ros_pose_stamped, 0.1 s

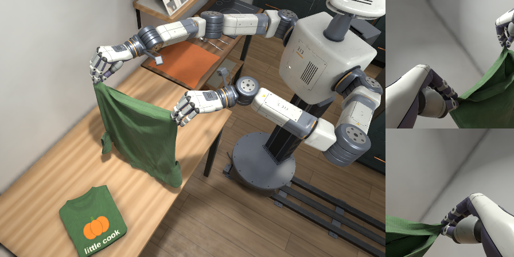R 908 -195 1272, 72 11 -68, 67 10 73, 0, tips 17 41 126, 24 54 126, 6 51 127, -13 47 122, -27 48 109. L 746 46 1269, 72 -12 -68, -67 10 -73, 0, tips 15 -38 125, 21 -53 126, 4 -52 126, -12 -47 122, -27 -49 110. Base. Camera 975 471 1917, -32 -46 -83, -87 48 7
right_pose: {position: {x: 0.9079, y: -0.1948, z: 1.2719}, orientation: {x: 0.600, y: 0.693, z: 0.303, w: 0.260}}
right_gripper: {position: 0.0000}
right_thumb: {thumb_x: 0.0174, thumb_y: 0.0406, thumb_z: 0.1256}
right_index: {index_x: 0.0237, index_y: 0.0540, index_z: 0.1263}
right_middle: {middle_x: 0.0057, middle_y: 0.0510, middle_z: 0.1270}
right_ring: {ring_x: -0.0126, ring_y: 0.0468, ring_z: 0.1220}
right_little: {little_x: -0.0271, little_y: 0.0484, little_z: 0.1092}
left_pose: {position: {x: 0.7464, y: 0.0460, z: 1.2695}, orientation: {x: -0.596, y: 0.697, z: -0.303, w: 0.258}}
left_gripper: {position: 0.0000}
left_thumb: {thumb_x: 0.0152, thumb_y: -0.0378, thumb_z: 0.1253}
left_index: {index_x: 0.0212, index_y: -0.0526, index_z: 0.1262}
left_middle: {middle_x: 0.0040, middle_y: -0.0520, middle_z: 0.1263}
left_ring: {ring_x: -0.0125, ring_y: -0.0469, ring_z: 0.1216}
left_little: {little_x: -0.0272, little_y: -0.0488, little_z: 0.1095}
base: {forward: 0.0000, left: 0.0000, turn_left: 0.000}

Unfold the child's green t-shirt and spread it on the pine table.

right_pose: {position: {x: 0.8981, y: -0.2020, z: 1.2505}, orientation: {x: 0.606, y: 0.694, z: 0.294, w: 0.254}}
right_thumb: {thumb_x: 0.0183, thumb_y: 0.0749, thumb_z: 0.1091}
right_index: {index_x: 0.0192, index_y: 0.0353, index_z: 0.1175}
right_middle: {middle_x: 0.0051, middle_y: 0.0393, middle_z: 0.1208}
right_ring: {ring_x: -0.0126, ring_y: 0.0467, ring_z: 0.1221}
right_little: {little_x: -0.0275, little_y: 0.0492, little_z: 0.1091}
left_pose: {position: {x: 0.7351, y: 0.0379, z: 1.2488}, orientation: {x: -0.595, y: 0.704, z: -0.296, w: 0.251}}
left_thumb: {thumb_x: 0.0189, thumb_y: -0.0711, thumb_z: 0.1095}
left_index: {index_x: 0.0188, index_y: -0.0322, index_z: 0.1173}
left_middle: {middle_x: 0.0045, middle_y: -0.0411, middle_z: 0.1205}
left_ring: {ring_x: -0.0125, ring_y: -0.0468, ring_z: 0.1215}
left_little: {little_x: -0.0271, little_y: -0.0492, little_z: 0.1095}
